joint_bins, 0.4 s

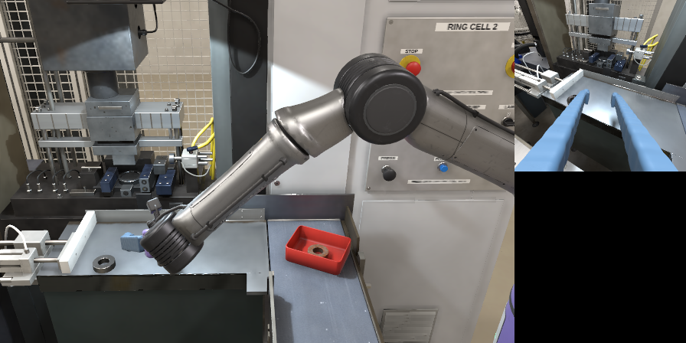R joints -50 57 75 -74 56 126, 896 515 107, 77 -33 -55, -42 -91 -5, 76. Torso joints 207. Camera 13 1018 833, 61 -63 -47, -72 -69 0

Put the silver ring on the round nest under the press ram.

125 161 86 100 135 119 106 128
